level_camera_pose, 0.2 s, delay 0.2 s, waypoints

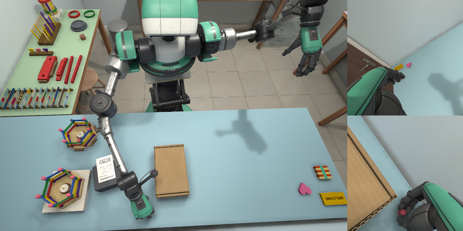R -103 896 17, 0 100 0, 47 1 -88, 6, tips 15 36 124, 24 58 125, 6 57 125, -9 40 59, -21 40 53. L 492 512 530, 0 100 -1, -20 1 98, 96, tips 15 12 123, 21 -106 124, 4 -106 125, -13 -107 122, -28 -104 102. Base. Camera 912, 1 88 48, 100 -1 0
R474724254500600500547501412006t500500500i500500500m500500500r500500500l500500500 L623628383500600499480501598096t500500500i500500500m500500500r500500500l500500500 B500500500

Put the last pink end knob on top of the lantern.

R468713258500600500546500411000t501508497i499494498m500496499r499502497l500501497 L623628383500600500480500598096
